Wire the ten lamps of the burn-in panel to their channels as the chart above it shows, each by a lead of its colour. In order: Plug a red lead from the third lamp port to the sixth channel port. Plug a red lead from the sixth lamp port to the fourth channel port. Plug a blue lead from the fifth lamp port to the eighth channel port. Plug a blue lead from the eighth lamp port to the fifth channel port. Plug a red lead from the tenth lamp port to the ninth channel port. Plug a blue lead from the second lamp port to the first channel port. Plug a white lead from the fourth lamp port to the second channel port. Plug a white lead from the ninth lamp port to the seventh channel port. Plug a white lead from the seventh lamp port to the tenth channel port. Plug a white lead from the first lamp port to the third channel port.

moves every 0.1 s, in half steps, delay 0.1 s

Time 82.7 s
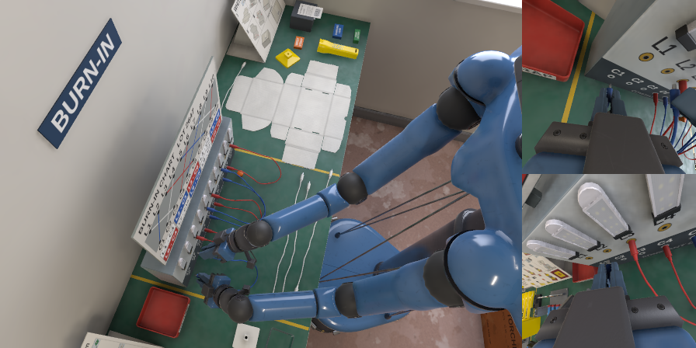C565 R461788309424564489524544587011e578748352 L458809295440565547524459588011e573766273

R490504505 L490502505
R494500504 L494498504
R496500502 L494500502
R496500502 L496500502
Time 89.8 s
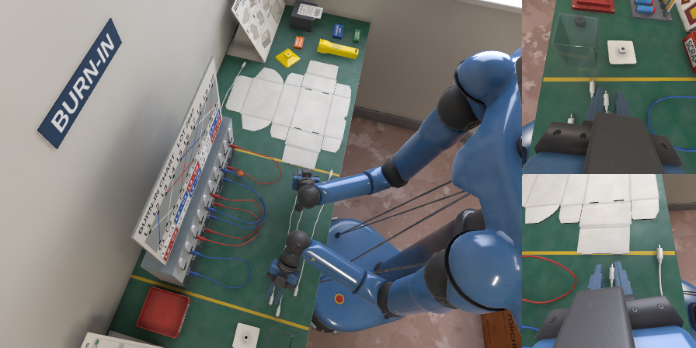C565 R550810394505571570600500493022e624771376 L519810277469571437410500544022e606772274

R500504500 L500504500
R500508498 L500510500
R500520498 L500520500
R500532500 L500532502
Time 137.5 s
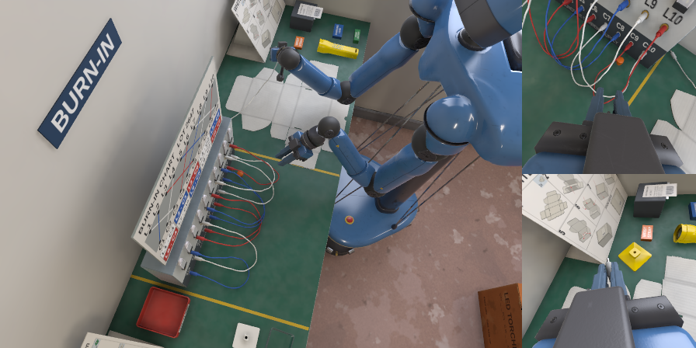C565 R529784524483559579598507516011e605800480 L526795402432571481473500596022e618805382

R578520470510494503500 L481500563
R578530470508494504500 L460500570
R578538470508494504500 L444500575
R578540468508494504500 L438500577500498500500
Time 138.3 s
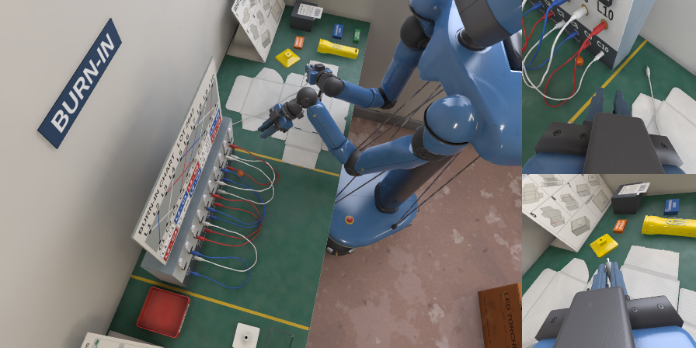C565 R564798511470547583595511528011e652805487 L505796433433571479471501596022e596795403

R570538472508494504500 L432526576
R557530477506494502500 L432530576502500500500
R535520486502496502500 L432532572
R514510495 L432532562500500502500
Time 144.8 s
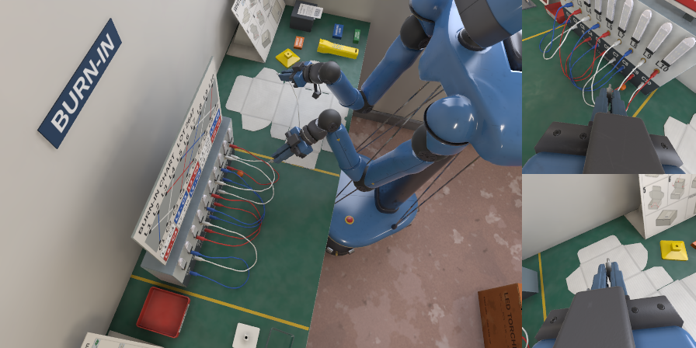C565 R529777485433560544555500584011e617803475 L521777391426560469461500592011e609803385

B500502500
B500507499
B500513497
B500520496
B500527495
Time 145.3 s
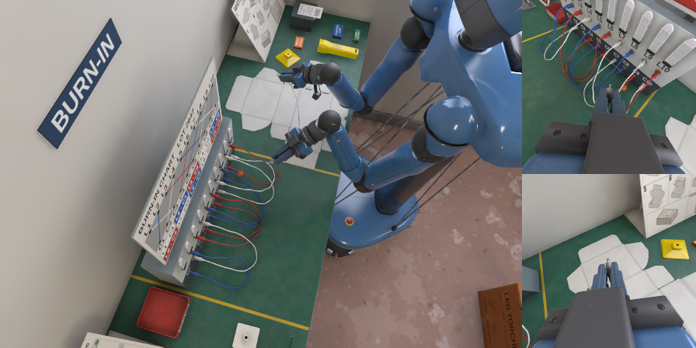C565 R529777482433560544555500583011e616803470 L520777388426560469462500592011e608803380

B500533494
B501539493
B501544491
B501549490
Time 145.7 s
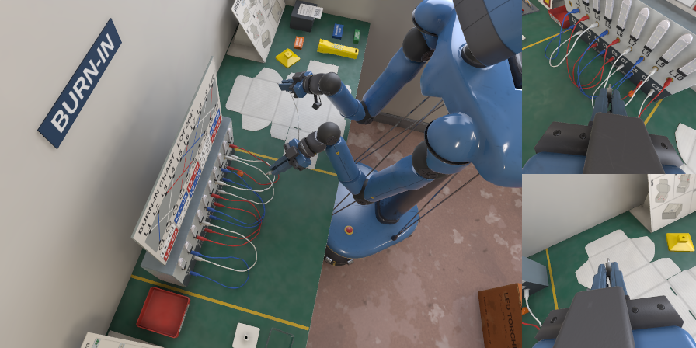C565 R528777469434560546557500582011e616803454 L518777375426560471464500593011e605803365

B501553490
B501558489
B501560488
B501562488
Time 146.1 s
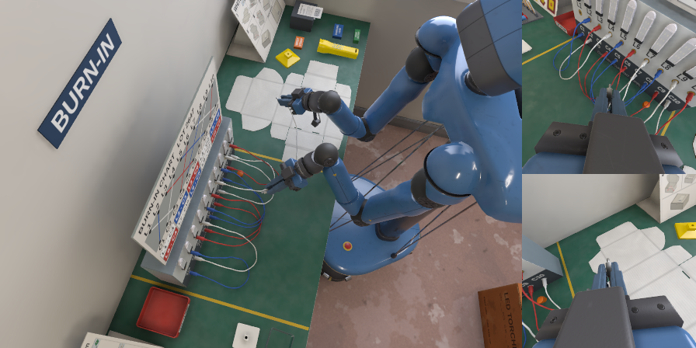C565 R527777449436560548560500580011e614803430 L513777355425560474467500594011e600803342

B501564488
B501565487
B501565487
B501564487
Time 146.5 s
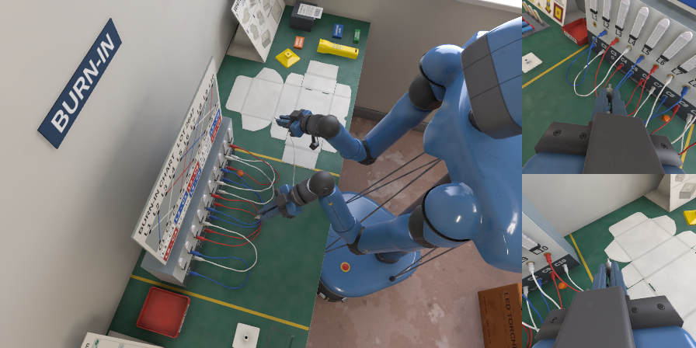C565 R525777426438560550563500578011e611803404 L508777333424560477471500596011e594803316

B501563488
B501561488
B501558489
B501554490
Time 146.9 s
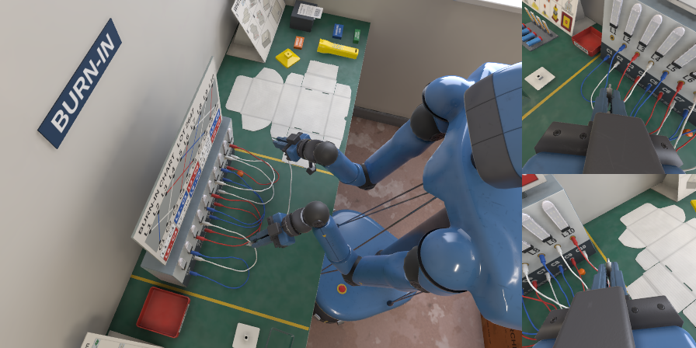C565 R522777403440560553566500576011e607803379 L501777311423560480474500597011e587803291

B501549490
B500545491
B500540492
B500534493
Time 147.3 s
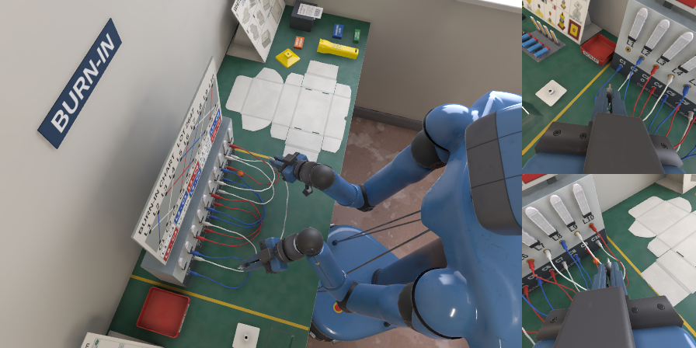C565 R519777386441560554568499574011e604803360 L495777294422560482477500597011e581803273

B500528495
B500521496
B501514497
B500508498
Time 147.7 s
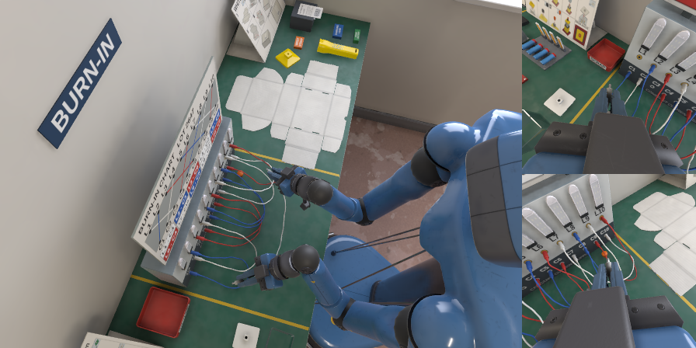C565 R517777376442560555569499573011e602803351 L492777285422560483478500598011e578803264

hold
hold
hold
hold
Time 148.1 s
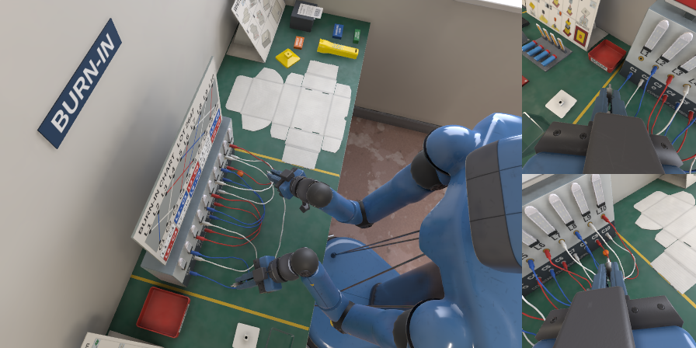C565 R517777376442560555569500572011e602803350 L492777285422560483479500598011e578803264

hold
R494502492498498500500 L496500500502502500500
R489504483496494502500 L492498502502506498500
R472512460490486505500 L480498505504512498500
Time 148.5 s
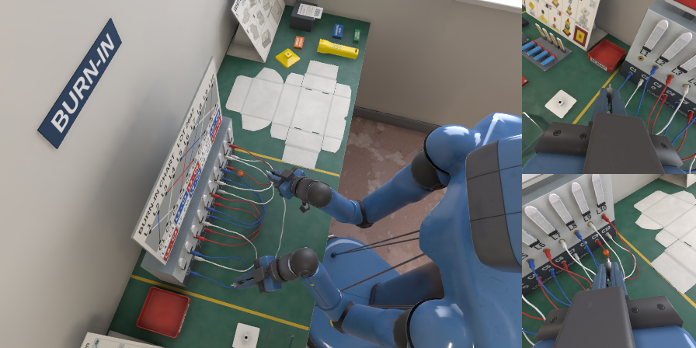C565 R516778375442561554568500573011e602803350 L492777285422561484480499598011e577803263

R455520437486480507500 L467498508508520496500
R444526423482474507500 L459498510510524495500
R439528415478470507500 L455498510512526493500
R437528410476470507500 L455496512512528493500
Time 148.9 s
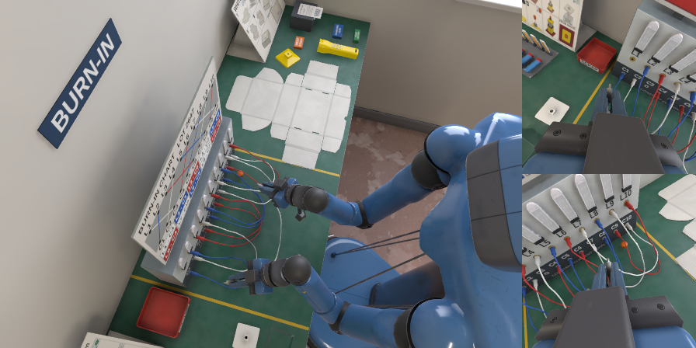C565 R507782361432563537555512582011e601803349 L484777286423564500495494600011e571802262

R437526410476470505500 L457496514512528493500
R437524410476472505500 L457496514510526493500
R437522410478472503500 L459500512510526493500
R437524414480474501500 L463506512508524492500
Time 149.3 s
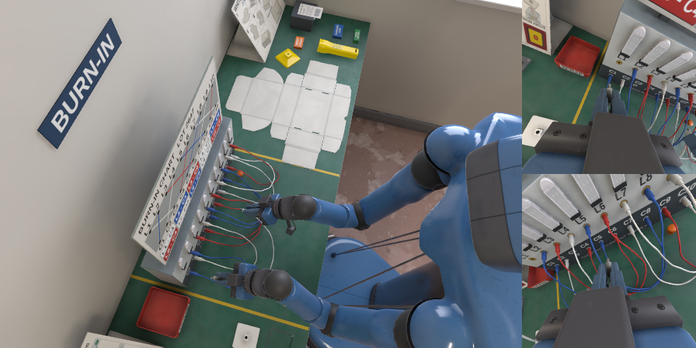C565 R493788341425565510537529588011e596801347 L474776289429567521514485598011e562799260

R434532426482478501500 L465514514508518492500
R433546450488486501500 L463526518504512494500
R431556472494494502500 L461534520502506498500
R431562484 L461536520
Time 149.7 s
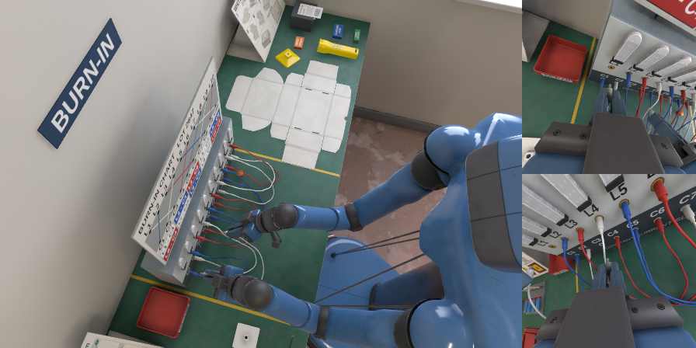C565 R479797327425566493525538589011e590799345 L466781292436570533525479594011e558797259

R434560490 L463534520
R448546491 L469526516
R463530488 L477518511
R474514491 L486508505
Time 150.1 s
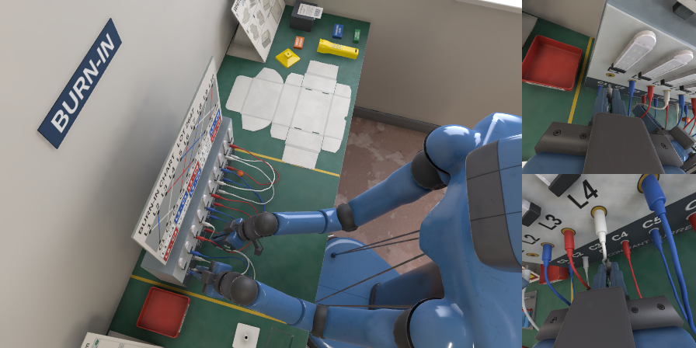C565 R466808324425565492525539589011e584796344 L458788296436569533526479594011e556796260

R484506495 L492502504
R490500499 L492498502
R494500502 L494498502
R496500502
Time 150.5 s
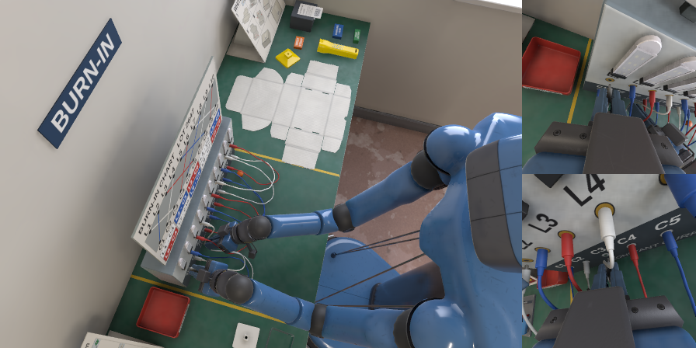C565 R463810322424565492524539589011e582795344 L456788297436569533526479594011e555796261

L498500500
hold
hold
hold
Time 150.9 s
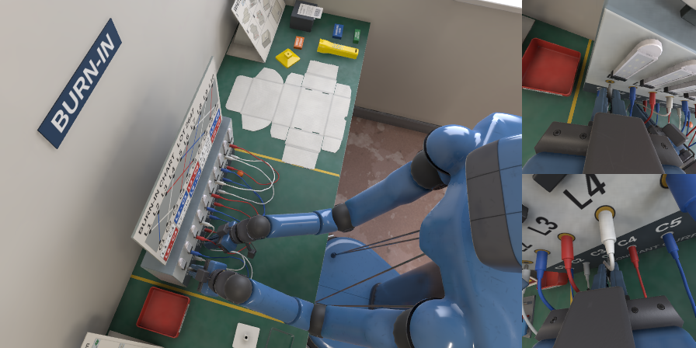C565 R462810323424565492524539589011e582795344 L455788297436569533526479594011e555796261

hold
hold
L502500502
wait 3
R498498500 L498498500
R494498500 L496500502
R486498499 L488500503
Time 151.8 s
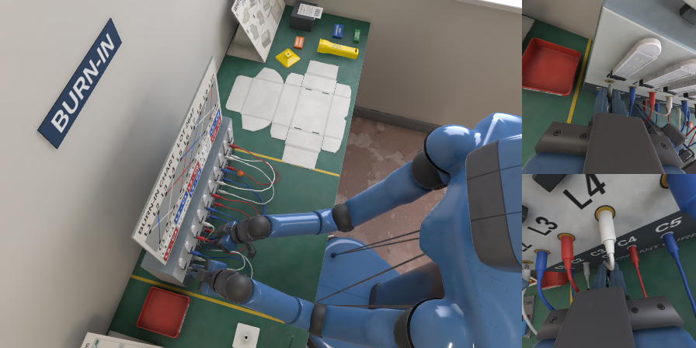C565 R462810323424565492524539589011e581795343 L455788297436569533526479594011e555795261

R478498501 L482500505
R476500507 L478498505
R472500506 L475500509
R472500506 L477500509
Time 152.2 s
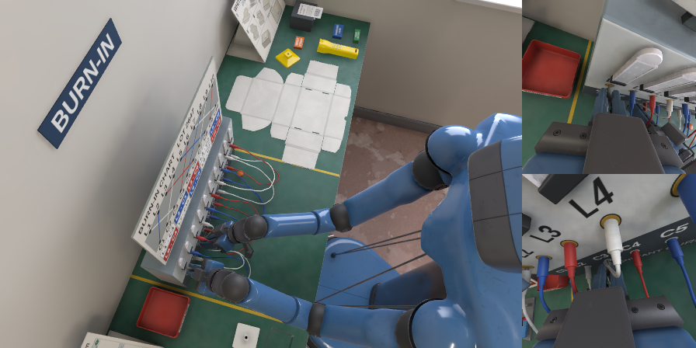C565 R460809323425566492525539589011e578792343 L453788297437570533525479594011e552794261

R474500507500500502500 L478502507
L484502507
hold
L484502507
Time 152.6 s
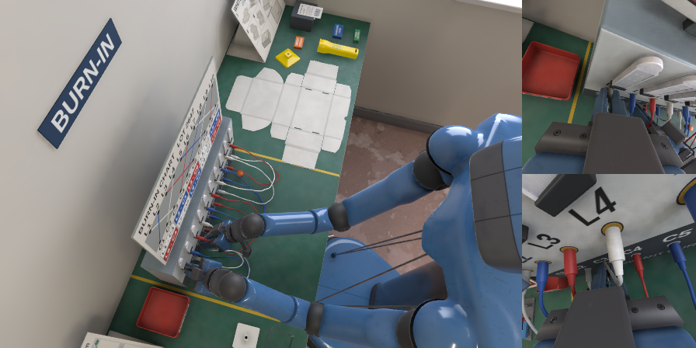C565 R459809323426567492525538589011e577792343 L452788298437570532525479594011e551793262

L486502507
R484500503 L490502505
R492500502 L496502504
R498498500 L502502502
R504498500 L506502500
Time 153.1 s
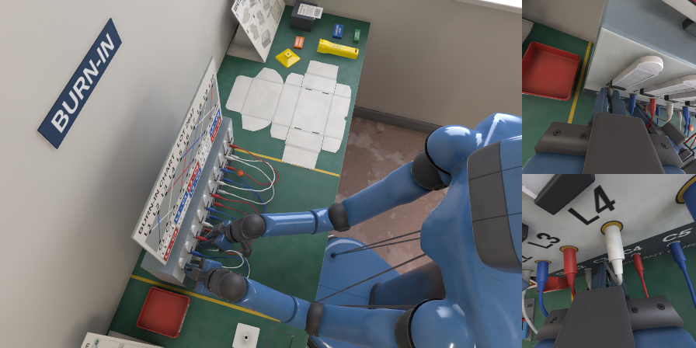C565 R459809323425566492525539589011e578793343 L452788298436569533525479594011e552794261

L506500500
R502498500 L506500502
hold
hold
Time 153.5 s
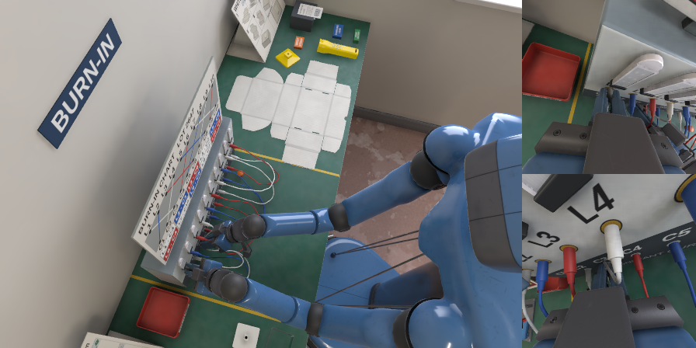C565 R459809323425565492524539589011e578793343 L452788298435569533525479594011e553795261

hold
R502498500 L504500502
R500498500500500500511 L500500502500502498511
hold
R500498500
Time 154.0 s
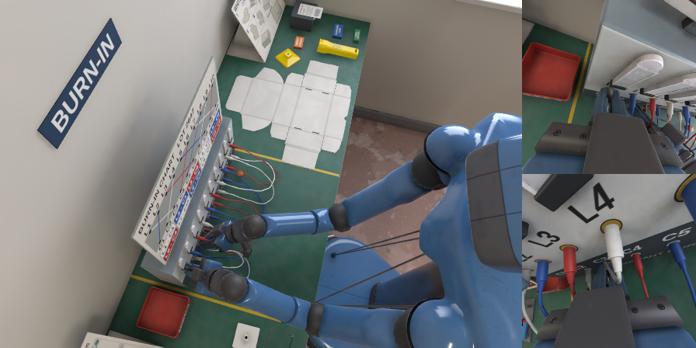C565 R459810323425565492524539589011e578793343 L452788298436569533526479594011e553794261

hold
L500500502
hold
hold
hold
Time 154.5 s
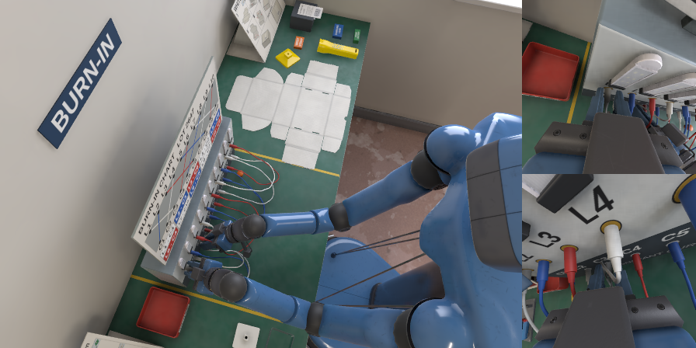C565 R459809323425565492524539589021e578793343 L452788298436569533526479594022e552794261

R506494500 L504496498
R516486501 L508490494
R540466502 L521480489
R562446505 L531468486
R576434508 L537460482
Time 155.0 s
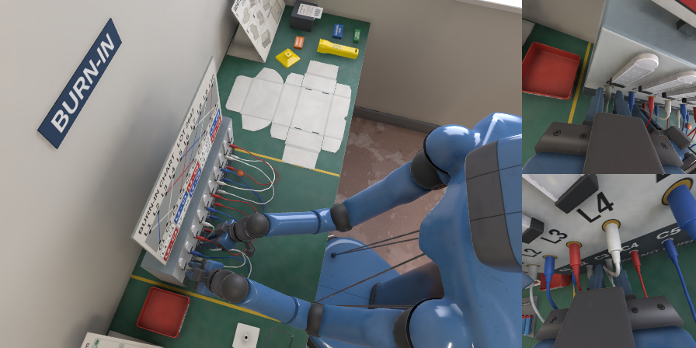C565 R465804323425565492524539589022e583796344 L455785296436569533526479594022e553795261

R582434510 L541460480498498500500
R583442521506504498500 L549472479496492502500
R584454535512510499540 L557484479496486504540
R583472551518514497540 L567500482492480506540
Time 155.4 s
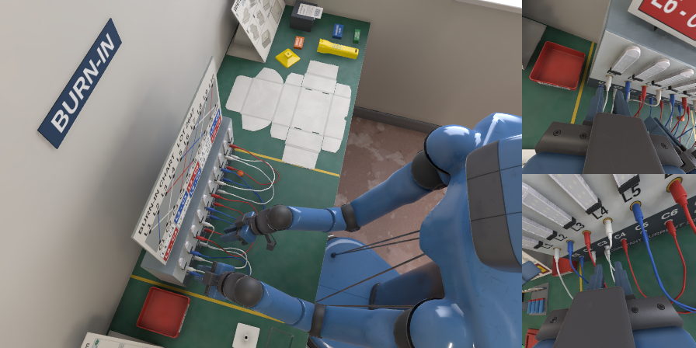C565 R483791327425565495526536589022e591800345 L465778292434569529522481596022e558797260

R585484565522518495540 L577512482490472507540
R584490571526522495540 L581518482488470507540
R584492573526522493540 L583520483486468505540
R584492573527522491537 L581522482486468505540
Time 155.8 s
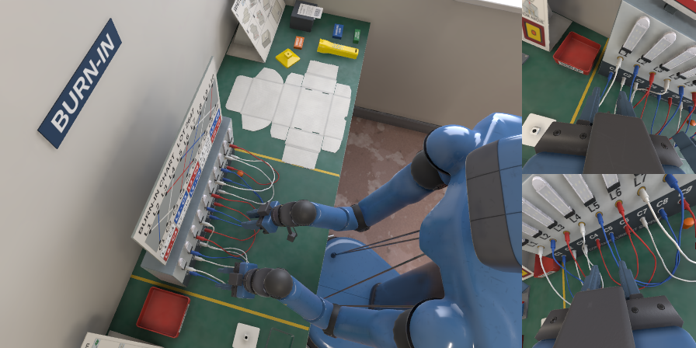C565 R501787342427566517539520590050e601803347 L482781288426567510503489599047e574803261

R580494571525522491500 L579522484486468505500
R569494560520520493500 L569518488488474503500
R554496547516516495500 L553512491492480502500
R531498528512510497500 L530508494494486500500
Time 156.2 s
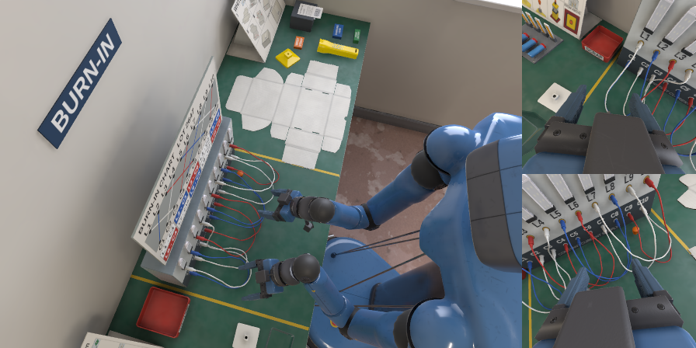C565 R517785356434565537552504585080e610805349 L498785286425564488483498598080e585805258

R511500511
R502500504502502498500 L502502500
hold
hold
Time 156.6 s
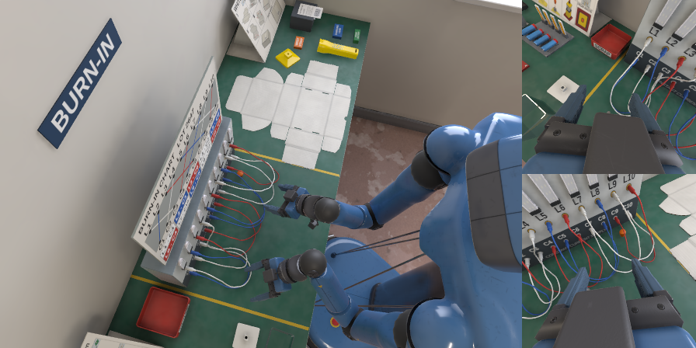C565 R519785358436564542555500584080e610805349 L501786285425564483478500598080e586805258

hold
hold
hold
hold
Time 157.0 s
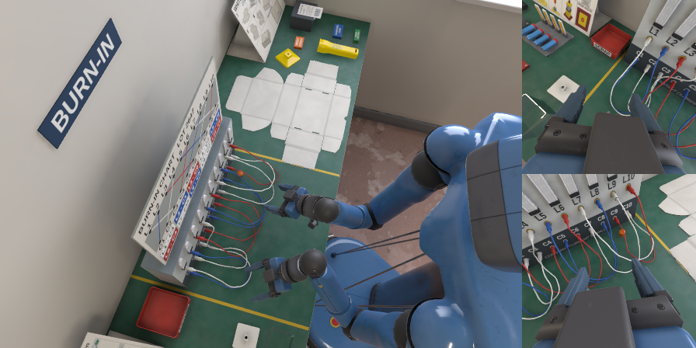C565 R519785358436564542555500584080e610805349 L501785285425564483478500598080e586805258

hold
hold
hold
hold
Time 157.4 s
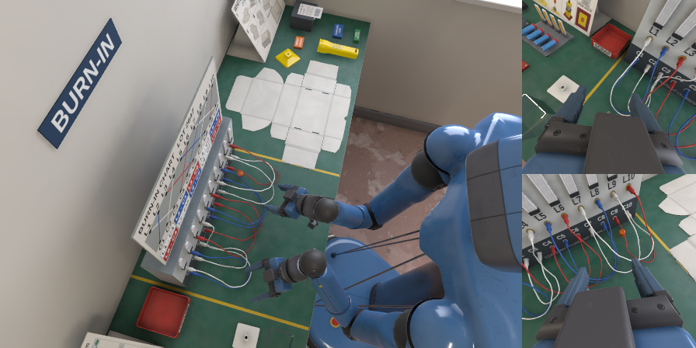C565 R519785358436564542555500584080e610805349 L501785285425564483478500598080e586805258

hold
hold
hold
hold
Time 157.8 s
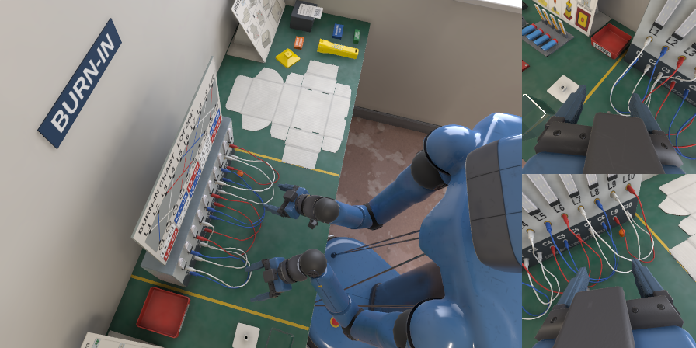C565 R519785358436564542555500584080e610805349 L501785285425564483478500598080e586805259

done
